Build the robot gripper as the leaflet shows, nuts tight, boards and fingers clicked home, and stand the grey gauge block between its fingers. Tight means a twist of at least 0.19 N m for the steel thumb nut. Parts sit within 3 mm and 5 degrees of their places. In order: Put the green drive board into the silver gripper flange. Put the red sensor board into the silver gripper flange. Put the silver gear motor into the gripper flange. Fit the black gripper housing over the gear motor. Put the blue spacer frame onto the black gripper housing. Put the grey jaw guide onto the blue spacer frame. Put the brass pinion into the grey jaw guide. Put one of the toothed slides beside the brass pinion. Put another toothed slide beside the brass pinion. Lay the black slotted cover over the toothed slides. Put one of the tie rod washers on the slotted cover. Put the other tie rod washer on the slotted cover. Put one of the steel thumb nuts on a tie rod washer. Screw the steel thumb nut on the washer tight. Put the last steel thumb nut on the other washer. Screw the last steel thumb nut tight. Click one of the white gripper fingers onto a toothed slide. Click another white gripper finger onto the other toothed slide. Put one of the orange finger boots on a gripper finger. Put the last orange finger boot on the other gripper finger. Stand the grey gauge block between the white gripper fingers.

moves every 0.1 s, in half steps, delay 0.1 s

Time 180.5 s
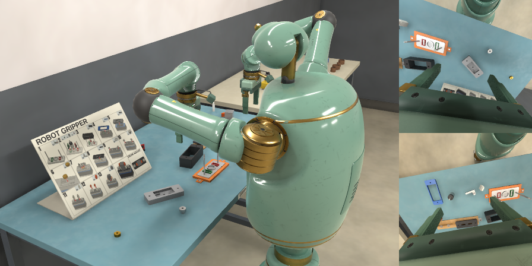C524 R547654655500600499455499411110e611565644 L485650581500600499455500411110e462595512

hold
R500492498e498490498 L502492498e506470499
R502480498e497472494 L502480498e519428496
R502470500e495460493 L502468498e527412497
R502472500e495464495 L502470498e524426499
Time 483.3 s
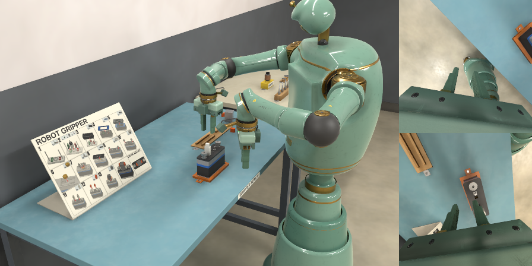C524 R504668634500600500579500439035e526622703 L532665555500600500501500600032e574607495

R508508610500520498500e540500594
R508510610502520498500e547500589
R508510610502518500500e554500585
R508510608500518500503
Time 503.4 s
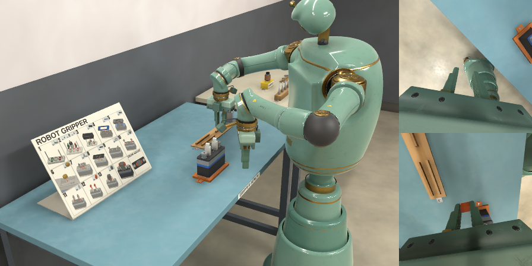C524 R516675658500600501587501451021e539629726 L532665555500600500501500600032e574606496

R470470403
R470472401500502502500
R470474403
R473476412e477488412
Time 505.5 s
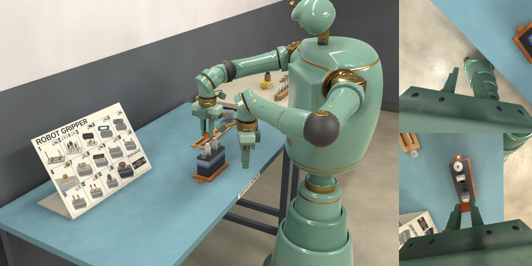C524 R503665614500600500586500449021e523621683 L532665555500600500501500600032e574607495

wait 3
R502506500
R502514502500500498500
R502522502
R502524500500500498500
R502518500
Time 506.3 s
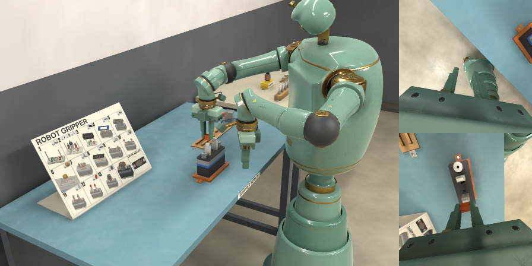C524 R503668614501600500586499449021e524623683 L532665555500600500501500600032e574607495

R500512500
R502508500
R502506500
R500506502
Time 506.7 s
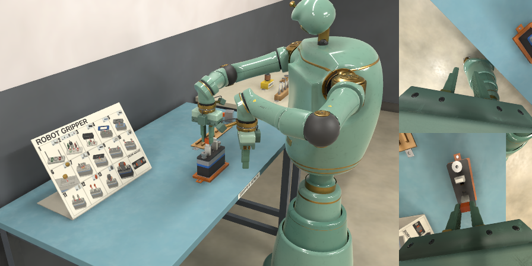C524 R503671614502600500586499449021e524625683 L532665555500600500501500600032e574607495

R500506500
R502508500
R502510500
R502510500
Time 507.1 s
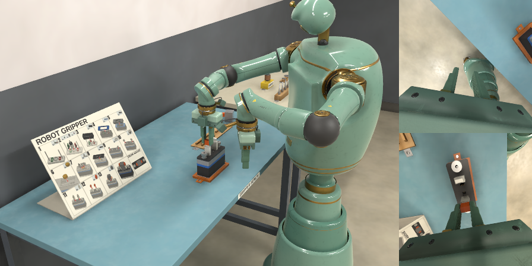C524 R503673614501600500586499449021e525626683 L532665555500600500501500600032e574607495

R500508500
hold
R502502500
hold
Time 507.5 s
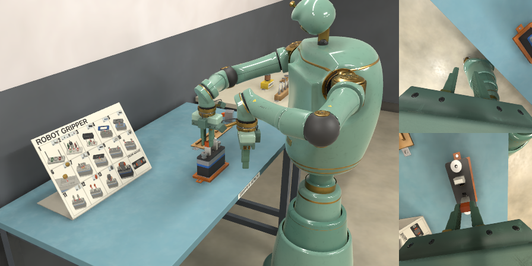C524 R503675614501600500586499449021e525627683 L532665555500600500501500600032e574607495

hold
R502502500500500500511
hold
hold
hold
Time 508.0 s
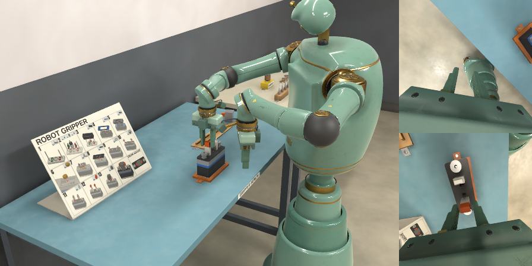C524 R503675614501600500586499449032e525628683 L532665555500600500501500600032e574607495

hold
R500498500
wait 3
R502488500
R502476502
R502464512500498500500
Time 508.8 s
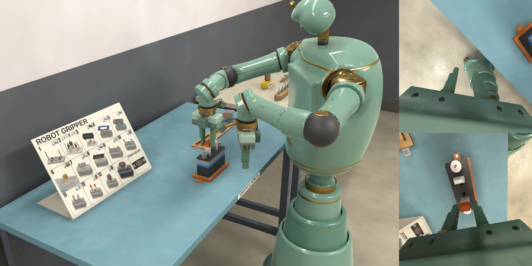C524 R503673614501600500586499449032e525627683 L532665555500600500501500600032e574607495

R504456529500496500500e494478528
R509464560500492500500e501486559
R515482589500490498500e507494586
R517494605500488498500e518502599
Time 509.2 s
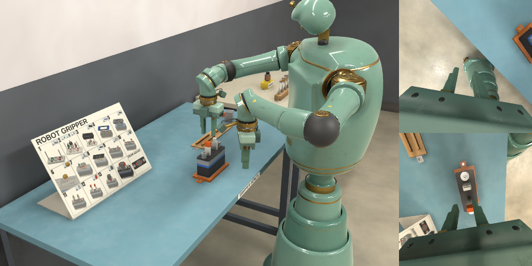C524 R504666623500600500588500453032e524623690 L532665555500600500501500600032e574606495

R518500611500488498503e527506604
R518504609500488498500e534508599
R518508609502486498500e542510596
R516510609502486498500
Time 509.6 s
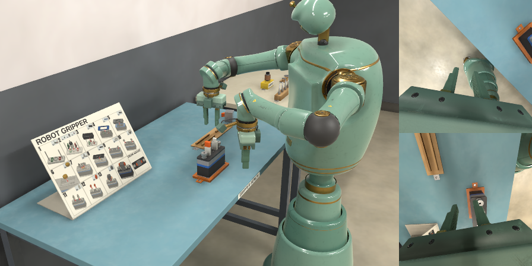C524 R507666647501600499592499461035e529624712 L532665555500600500501500600032e574607495

R518510609500486498500
R518512611500486498500
R516512609502488500503
R517514607502488500500
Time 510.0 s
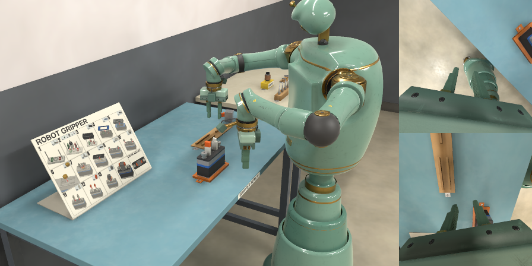C524 R511668671501600499596499471036e542625732 L532665555500600500501500600032e574606495

R519516607500488498500e578500568
R518516609500488498500
R519516607502488500503
R517516607502486500500
